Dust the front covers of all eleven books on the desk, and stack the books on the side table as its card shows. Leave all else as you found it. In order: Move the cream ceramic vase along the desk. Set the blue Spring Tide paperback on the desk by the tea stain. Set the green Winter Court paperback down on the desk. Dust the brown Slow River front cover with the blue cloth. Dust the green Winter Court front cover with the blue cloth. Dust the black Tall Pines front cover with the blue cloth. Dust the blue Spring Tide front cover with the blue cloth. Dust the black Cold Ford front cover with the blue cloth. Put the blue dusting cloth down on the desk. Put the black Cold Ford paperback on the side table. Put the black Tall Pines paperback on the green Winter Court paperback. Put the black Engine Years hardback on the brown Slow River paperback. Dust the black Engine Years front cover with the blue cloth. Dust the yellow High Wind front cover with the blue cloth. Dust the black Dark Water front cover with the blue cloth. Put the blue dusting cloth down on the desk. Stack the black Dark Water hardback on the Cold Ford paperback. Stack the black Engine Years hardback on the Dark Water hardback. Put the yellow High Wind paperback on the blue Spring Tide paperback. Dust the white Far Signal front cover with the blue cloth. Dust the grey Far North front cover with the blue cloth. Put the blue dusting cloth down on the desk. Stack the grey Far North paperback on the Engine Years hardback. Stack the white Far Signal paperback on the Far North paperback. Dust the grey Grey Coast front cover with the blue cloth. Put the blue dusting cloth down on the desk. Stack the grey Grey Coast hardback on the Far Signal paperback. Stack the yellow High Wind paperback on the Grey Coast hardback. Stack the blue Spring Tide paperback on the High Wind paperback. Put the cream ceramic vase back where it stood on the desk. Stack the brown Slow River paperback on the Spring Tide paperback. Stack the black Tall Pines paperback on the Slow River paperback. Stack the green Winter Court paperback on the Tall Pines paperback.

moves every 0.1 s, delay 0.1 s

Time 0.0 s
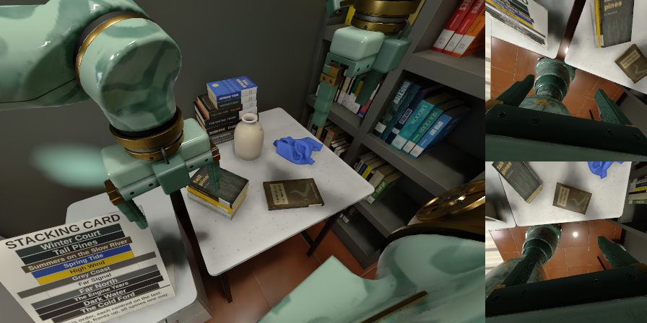C547 R546548327500600500583500556110e601481282 L478569292500600500584500554110e414509257 E466546

hold
E510501
E534504
E568509
E599513
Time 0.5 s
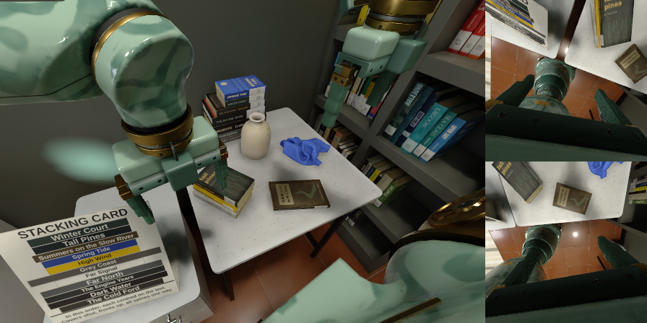C547 R552548324500600500587500550110e605481275 L483569294500600500588500548110e416509263 E470547

E619515
E621515
E606513
E574509
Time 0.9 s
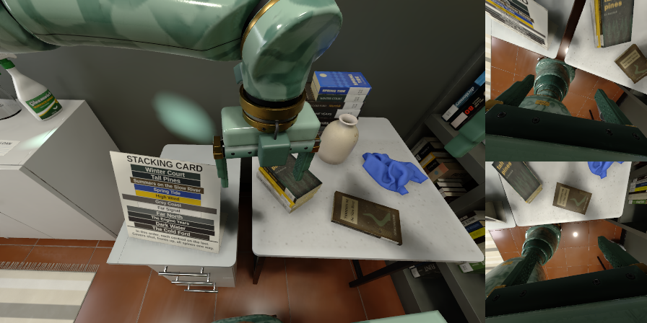C551 R590547290500600500600500504110e614480223 L514568296500600500600500503110e441508299 E497550

hold
hold
hold
hold
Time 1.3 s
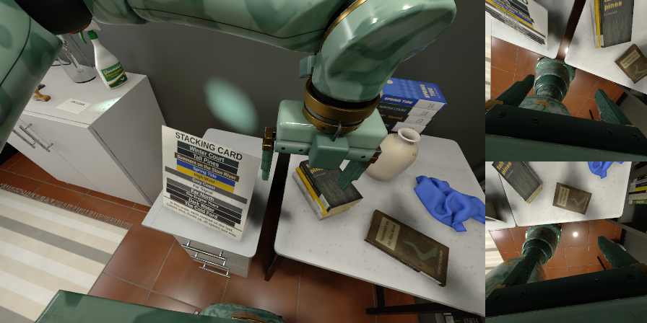C552 R600547272500600500599500485110e610479202 L527568293500600500599500483110e456508310 E508552

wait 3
L500500499
L500500498499499499500
L501499496497497498500e497501501
R499499499 L501499493495495498500e496498500
L501498490493493497500e495498500
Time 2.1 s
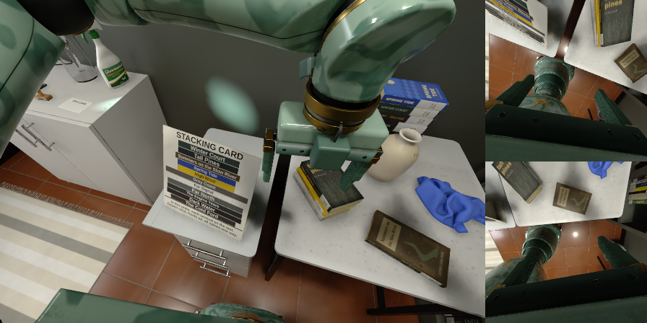C552 R600547272500600500599500485110e610479201 L527568292501600498599498485110e455508310 E509552

L503497488491490496500e492499501
L504496485488488495500e491499501
L505494483485485494500e490499501
L507491480483483493500e486498501
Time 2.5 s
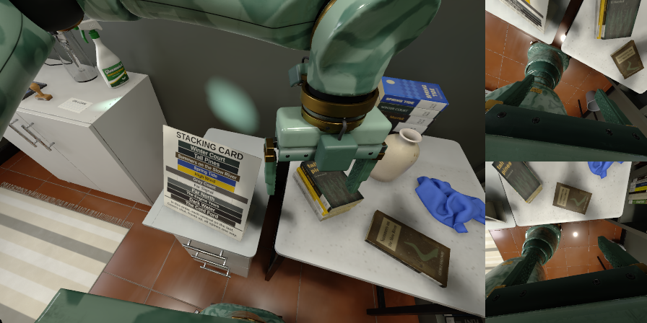C552 R600547272500600500599500485110e610479201 L528567287508599486600492499110e453507310 E509552

L509487479480480493500e486499501
L511483479477476494500e484499501
L513479481474473494500e484500501
L516473483472470495500e481500501
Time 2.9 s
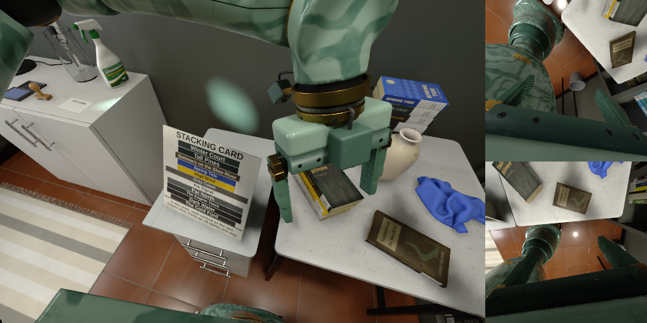C552 R600546272500600500599500485110e610479201 L532561279523590463594488531110e447506311 E509552

L518467486469468495500e479499500
L519462492465465496500e479501500
L520458501461463497500e478500499
L520456511458461499500e476501499
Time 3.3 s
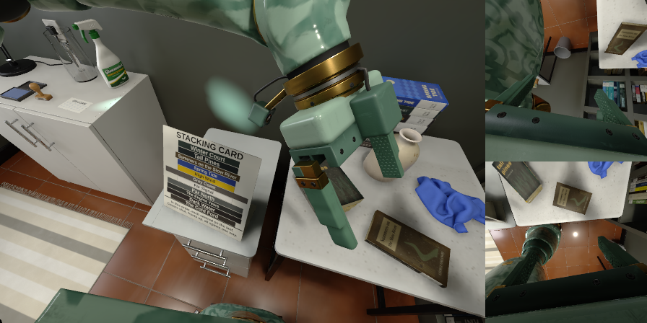C552 R600547272500600500599500485110e610479201 L539549273550567445569507572110e439505311 E509552

L519455522456460500500e478501498
L516456533453459500500e476501497
L511459545450458500500
L504466556447458501500
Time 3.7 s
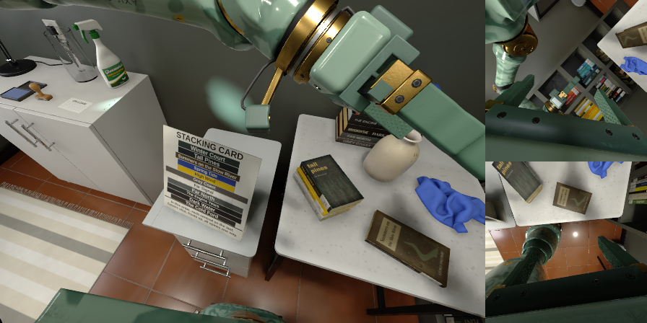C552 R600547272500600500599500485110e610479201 L548528284584530455516565574110e427505309 E509552

L497475564446458501500
L488485569445458500500
L479497570445457500500
L469509569445458499500e475502492
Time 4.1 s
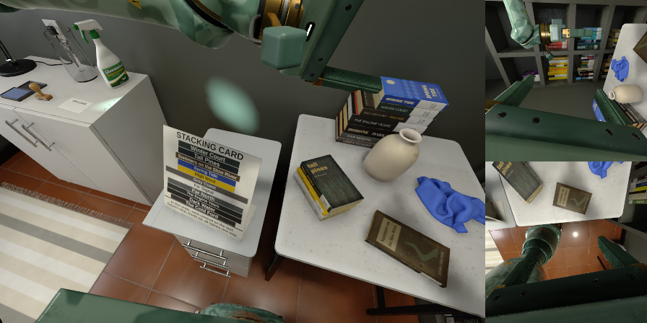C552 R600547272500600500599500485110e610479201 L547520307599513490488598516110e420506308 E509552

L461519564446458499500e477505493
L453530556447459499500e477505492
L448538545450460499500e479503491
L444542534452460499500e480503491
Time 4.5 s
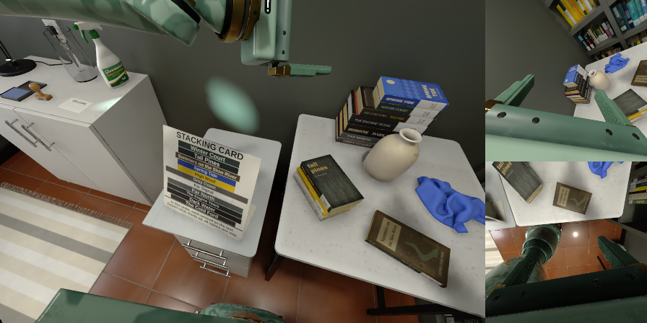C552 R600546272500600500599500485110e610479201 L532527334590525535504578437110e410507304 E509552

L442545521455461500500e482503491
L441546509458463502500e483501490
L443545498461465503500e484503491
L446541490464467503500e486502491
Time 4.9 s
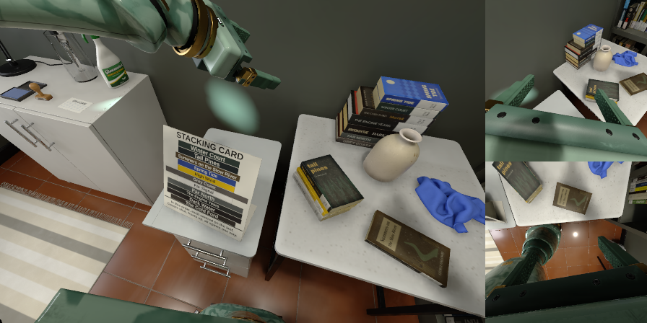C552 R600547272500600500599500485110e610479201 L508545344564556553547526416110e402509301 E509552

L449537483467469504500e488503492
L453532478470472506500e490502493
L458527474474475506500e491502493
L463522473477478506500e491502493
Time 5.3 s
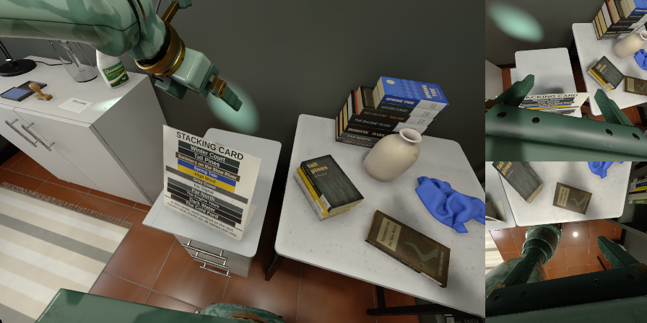C552 R600547272500600500599500485110e610479201 L487561338538582543580494441110e395511297 E509552

L468517474480481506500e492502494
L473513476482485506500e494503496
L477510478485487506500e495500496
L482507482488490505500e496501497
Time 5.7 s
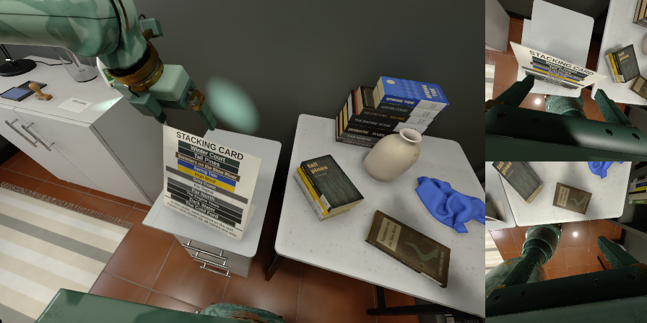C552 R600546272500600500599500485110e610479201 L473569328521595525594488468110e391512294 E509552

L486505486491492504500e497502498
L491503490494495503500
L495501494497497502500
L498500497
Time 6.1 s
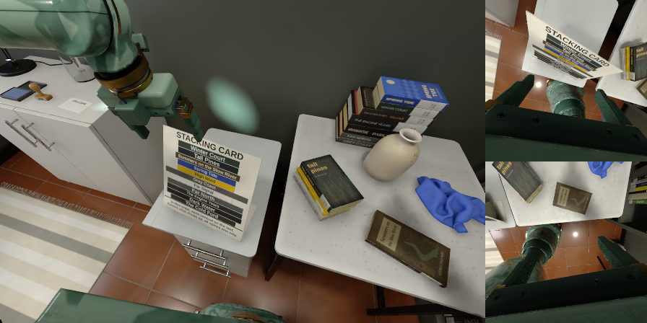C552 R600547272500600500599500485110e610479201 L466571322513598514598490482110e390513293 E509552

hold
hold
hold
R502500500
R506501500502502501500
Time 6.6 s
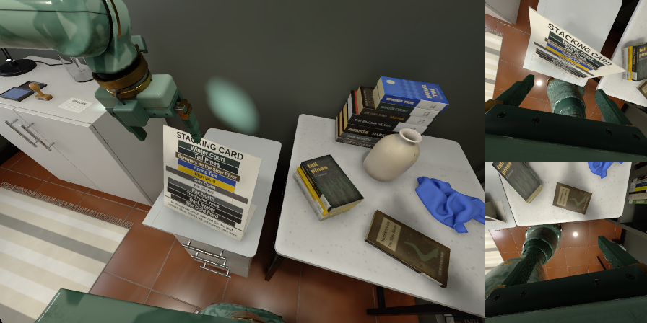C552 R600547272500600500599500485110e610479201 L466571321512598513598490483110e390513293 E509552

R510503499503504503500e513515491
R515506499504506505500e520524488
R519510500505508506500e524531488
R520515502505509507500e527538488
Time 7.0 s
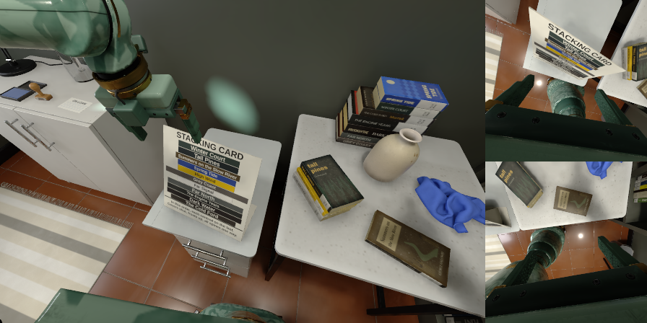C552 R605548272495600505597506478110e615485198 L466571322512598513598490483110e390513293 E509552

R519521505505508508500e529546492
R516527509505508509500e530553498
R511532515504507509500e529557506
R503536521502504508500e528561517
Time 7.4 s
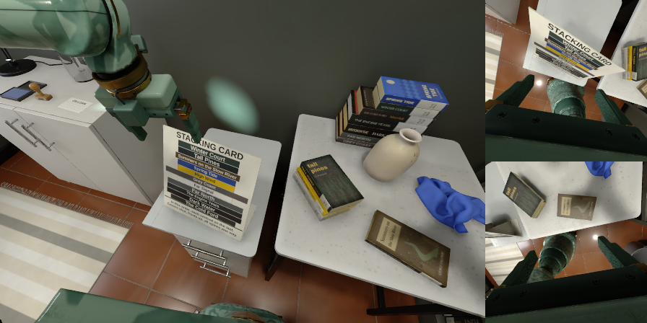C552 R613558275484598514592520467110e627504195 L466571322512598514598490483110e389513293 E509552

R494538527501501507500e524560528
R486537534501499505500e518554539
R478533539501497502500
R471528541500495499500e507541554 Le500501499
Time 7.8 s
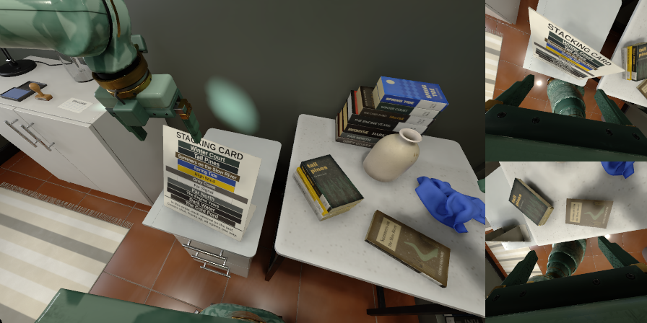C552 R610574287474595515590529467110e637528205 L466571321512598514598490483110e389512293 E509552

R468522541500494496500e501531557
R466515541502492493500e496518558
R466511538502492492500e492511555
R469505533503493491500e489504549
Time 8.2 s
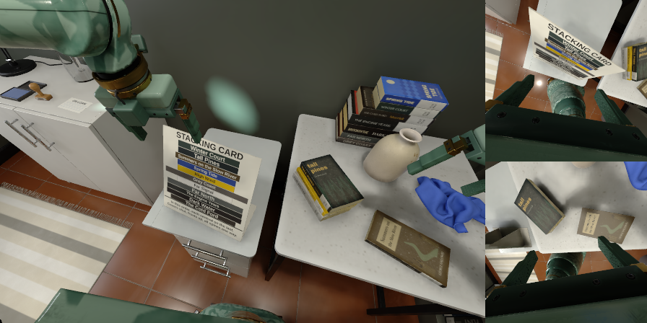C552 R597583304479597513594524475110e638542229 L466571321512598514598491483110e389513293 E509552

R474502528503494491500e488500542
R479499522504495492500e489497533
R484499516503496493500e491496525
R490498510502498495500e494496515
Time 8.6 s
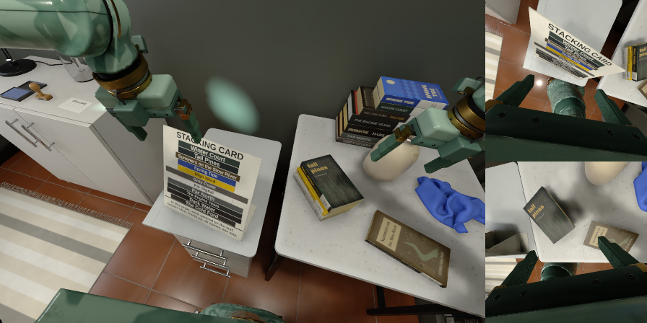C552 R586584316491598515598512485110e633542250 L466571321512598513598491483110e390513293 E509552

R495498505
hold
hold
hold
R500500499
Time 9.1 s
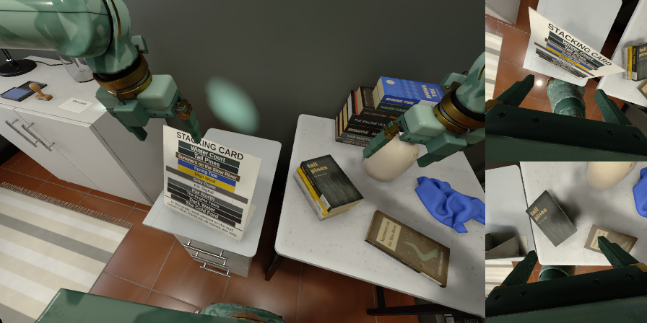C552 R585584318492598516598510485110e632541252 L466571322512598513598490483110e389513293 E509552

hold
hold
R500499499
hold
hold
R500500499
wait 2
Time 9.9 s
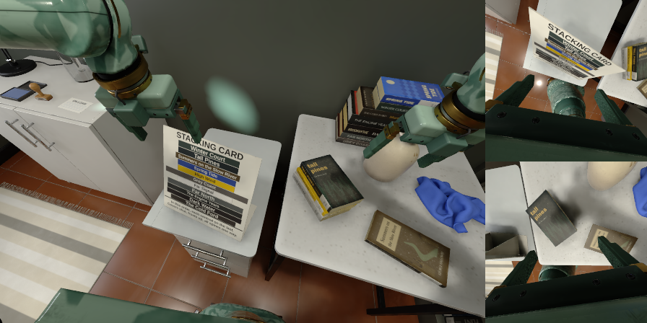C552 R585584317492598516598510485110e632541251 L466571322512598513598490483110e389513293 E509552

B502494499
B506483497
B510470496
B513459494
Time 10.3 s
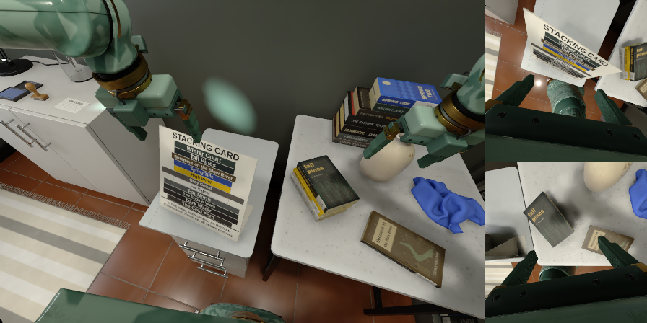C552 R585584317493598516598510485110e631541251 L466572322512598514598490483110e389513292 E509552

B515450493
B518444492
B519440491
R501500500 B520437491
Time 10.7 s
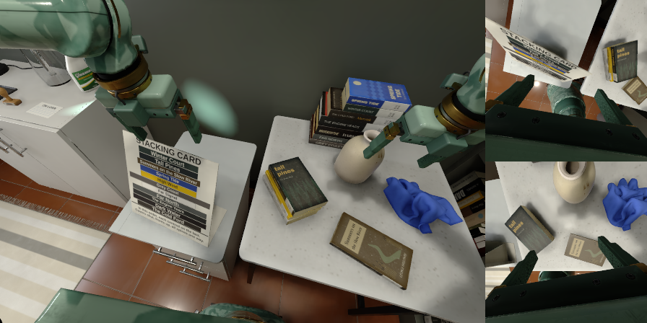C552 R585584317492598516598510485110e629541251 L466571322512598514598490483110e386513292 E509552

B520438491
B518443492
B516450493
B513458494
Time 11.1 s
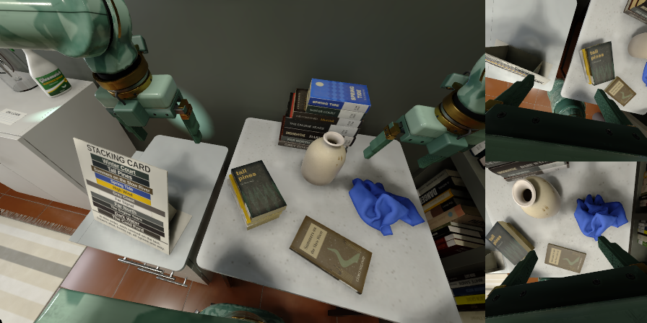C552 R585584317492598516598510485110e631541251 L466571322512598513598491483110e389513293 E509552

B510469495
B506482497
hold
hold
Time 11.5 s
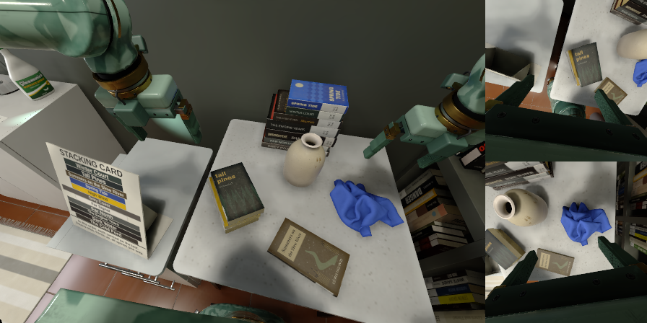C552 R585584317492598516598511485110e631541251 L465571322512598513598491483110e388513292 E509552

hold
hold
hold
hold
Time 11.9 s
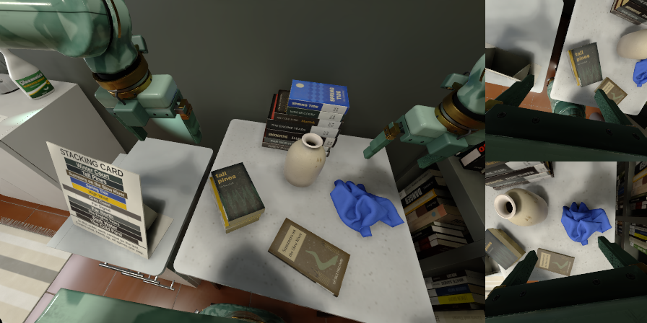C552 R585584317492598516598510485110e632541251 L466571322512598514598491483110e389513293 E509552

hold
R495500504
R490501509499501499500
R480503518497501498500
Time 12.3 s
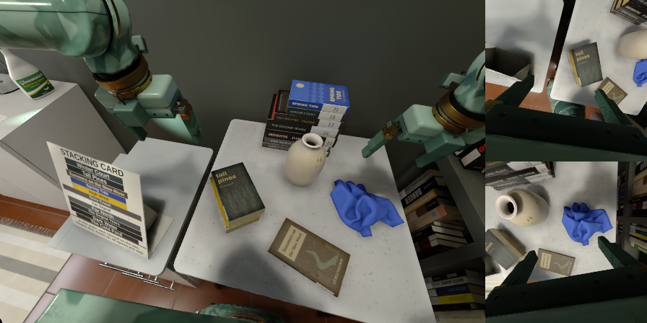C552 R584584318492598516598510485110e631541252 L466571322512598514598490483110e389513293 E509552

R472503526496502498500
R467504531495502498500
R465504532495503498500
R464504532496503498500 L501499499
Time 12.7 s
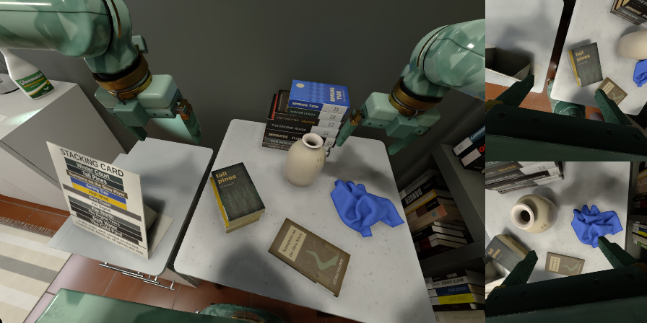C552 R572586330495600509598506482110e622541267 L466571322512598514598491483110e390513293 E509552

R464504532496502497500
R466504531496502497500
R468503529497502498500
R476502522498502499500
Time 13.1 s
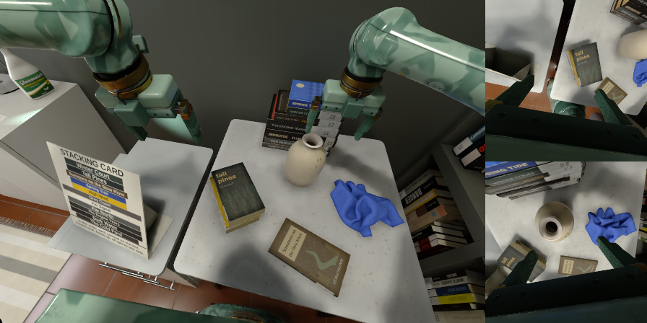C552 R558588343499600501598501478110e605539284 L466571321512598514598491483110e390513293 E509552

R485501514
R493500506
hold
hold
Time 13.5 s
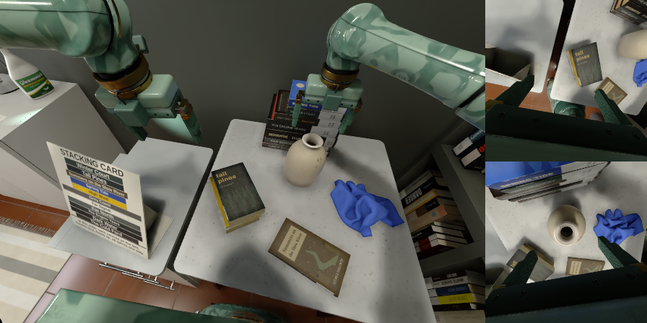C552 R552589348500600500597500477110e595539290 L466571321512598514598490483110e390513293 E509552

R501499500500500500500
hold
hold
hold
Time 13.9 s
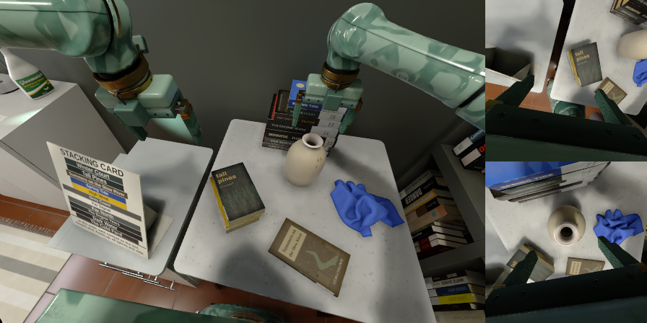C552 R552589348500600500597500477110e595539290 L466571321512598513598490483110e390513293 E509552

hold
hold
L501499499
R500499500
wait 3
R500506500
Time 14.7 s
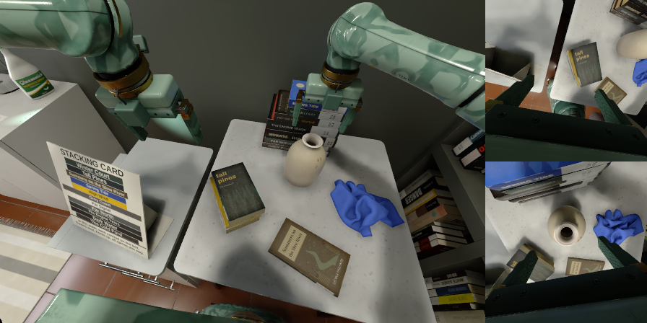C552 R552588348500600500597500477110e594539290 L466571321512598513598490483110e390513293 E509552

R500513501
R500521501
R500525500
R500526500
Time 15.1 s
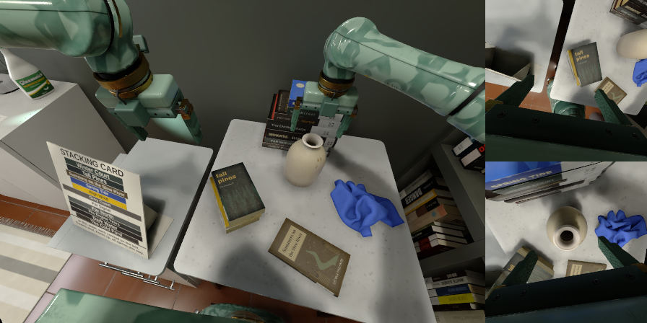C552 R552595349500600500597500477110e594542290 L466571321512598513598490483110e390513293 E509552

R500524500
R500520500
R500515499
R500508499
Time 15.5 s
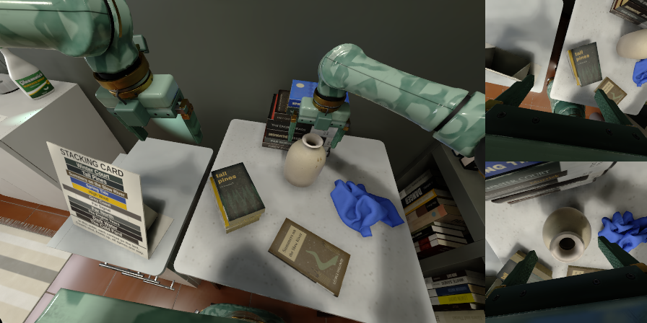C552 R552605349500600499597500477110e593548290 L466571321512598513598490483110e390513293 E509552

hold
hold
R500499500500500500460
R500499500500500500460
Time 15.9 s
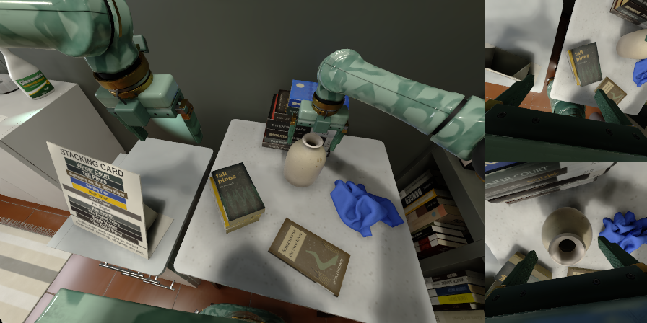C552 R552606349500600500597500477108e593549290 L466571321512598514598490483110e390513293 E509552

R500499499500500500460
R500500499500500500460
R500500499500500500490
R499500500500500499490
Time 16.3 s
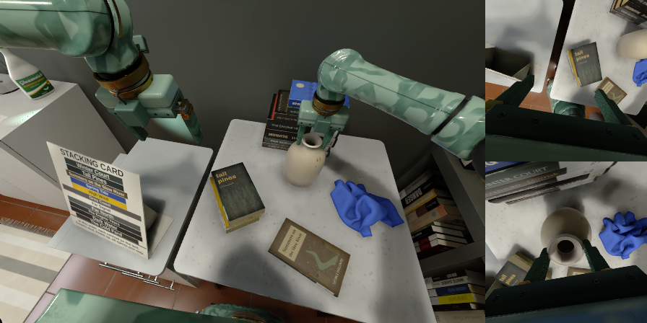C552 R553606349500600500597500477058e593549289 L466571321512598513598490483110e390513293 E509552

R499500500500500499490
hold
R500500499
hold
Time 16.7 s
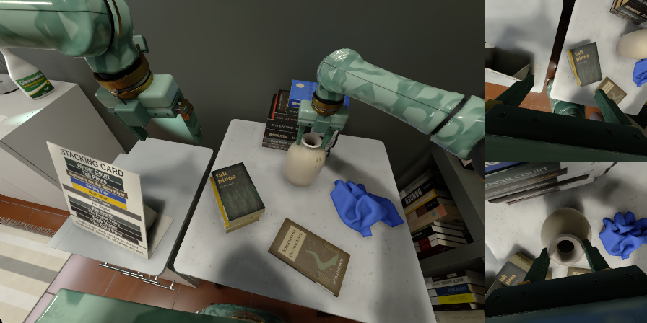C552 R552606349500600500597500477059e593549290 L466571321512598514598490483110e390513293 E509552

hold
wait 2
R500493500
R500485500
R500475500
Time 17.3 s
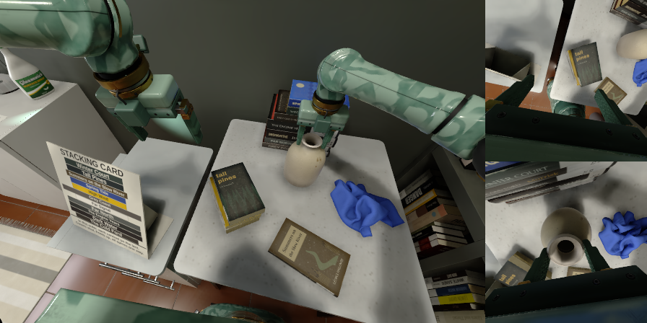C552 R552605349500600499597500477059e593549289 L466571321512598513598490483110e390513293 E509552

R500470499
R500467499
R501469499
R508473500
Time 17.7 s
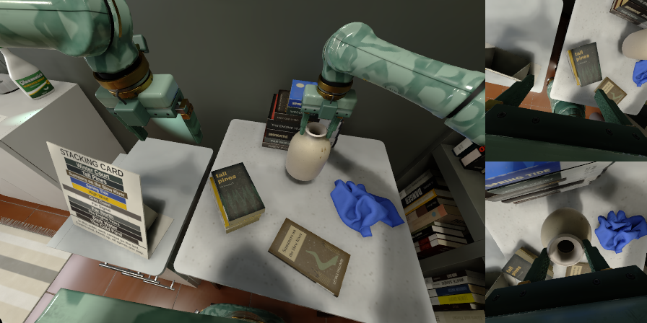C552 R552594349500600500597500477059e594543290 L466571321512598513598490483110e390513293 E509552

R517479500
R528487500
R536494500
R540497501
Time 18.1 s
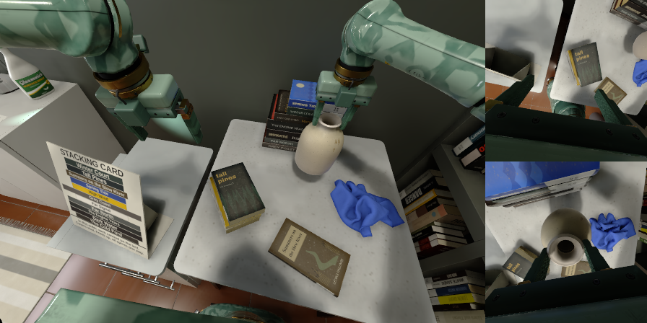C552 R563587349500600500597500477059e600539287 L466571321512598513598490483110e390513293 E509552

R540497501
R540496501
R540497500
R540497500
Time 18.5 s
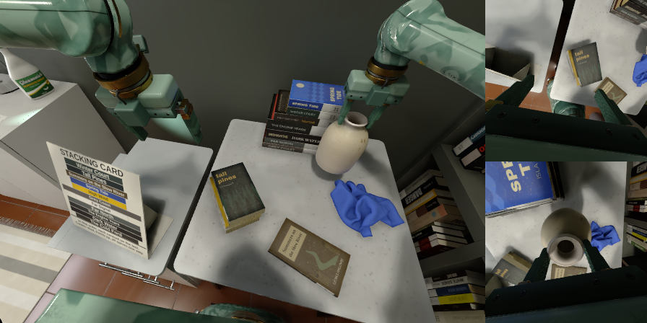C552 R578587349500600500597500477059e605539284 L466571321512598513598490483110e390513293 E509552

R540497500
R540497501
R540497501
R540497500
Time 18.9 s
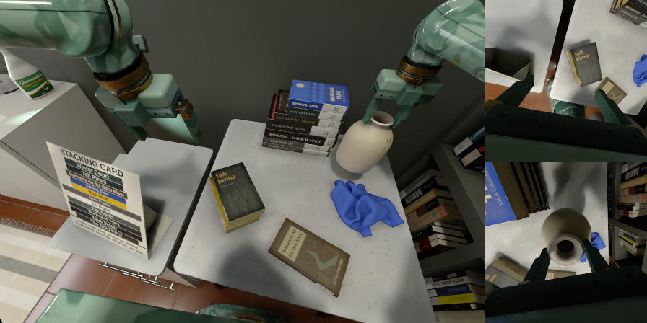C552 R595587350499600500597500477059e610540280 L466571321512598513598490483110e390513293 E509552

R540496500
R540496500
R538497501
R530503501
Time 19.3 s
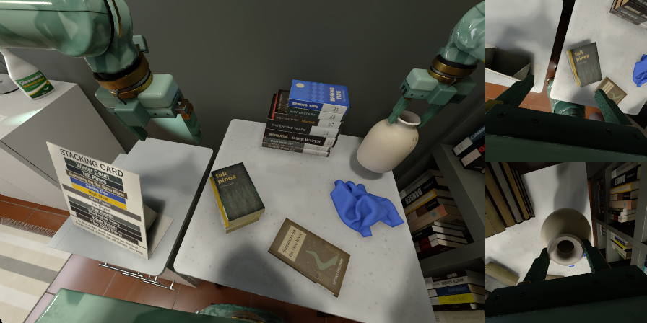C552 R612587350499600500597501477059e612540278 L466571321512598513598490483110e390513293 E509552

R520511500
R509516500
R502518500
R499519500
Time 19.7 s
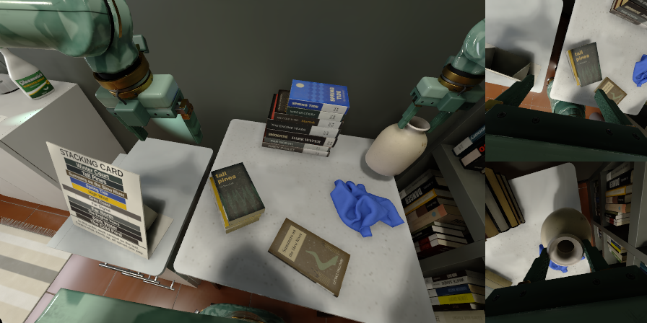C552 R620595350500600500597500477059e612543278 L466571321512598513598490483110e390513293 E509552

R499519499
R499516499
R499513499
R499506499
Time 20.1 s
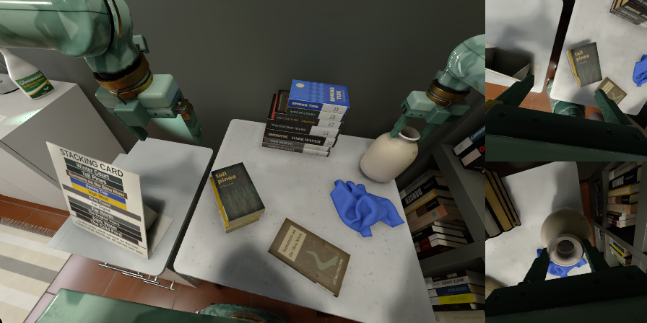C552 R620602350500600500597500477059e611546278 L466571321512598513598490483110e390513293 E509552

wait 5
R499496499
hold
hold
hold
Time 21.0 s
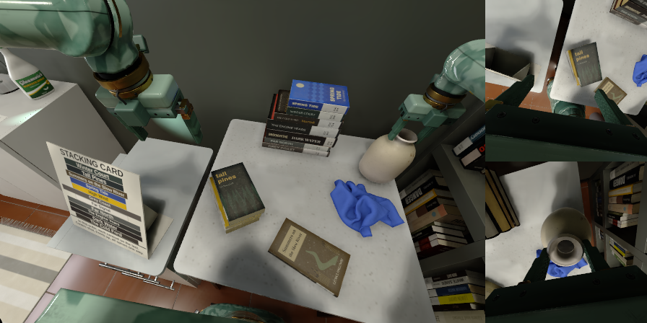C552 R619604350500600500597500477059e611547278 L466571321512598513598490483110e390513293 E509552

R500498499
R500500499
R500501499
R499502499
R499502499
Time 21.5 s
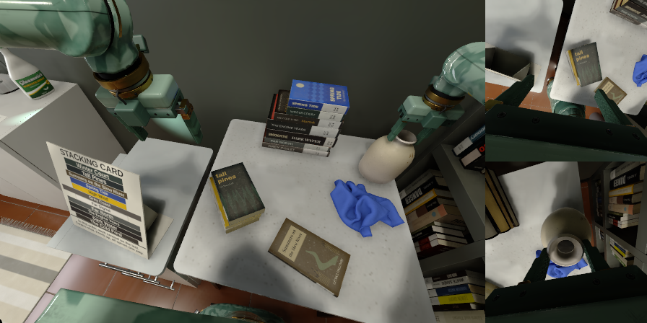C552 R620605350500600500597500477059e611548278 L466571321512598513598490483110e390513293 E509552

R499502499
R500502499
R500497499
hold
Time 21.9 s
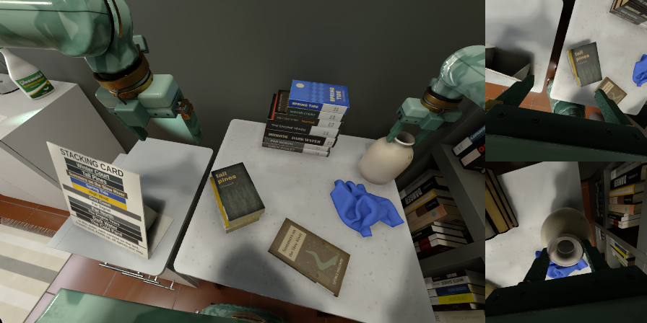C552 R620606350499600500597501477059e611549278 L466571321512598514598490483110e390513293 E509552

hold
hold
hold
hold
R500497500500500500540
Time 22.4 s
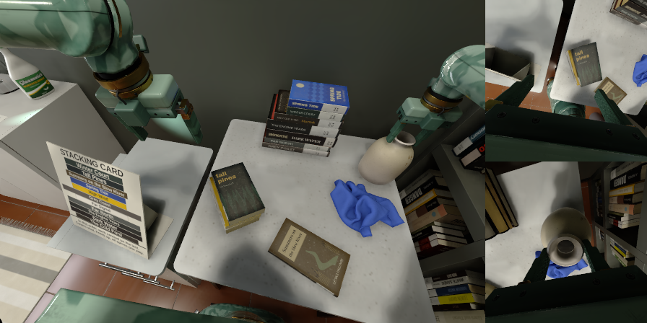C552 R620606350500600500597500477059e611549278 L466571321512598513598490483110e390513293 E509552

R500499500500500499540
R499500499500500499534
R500501499
hold
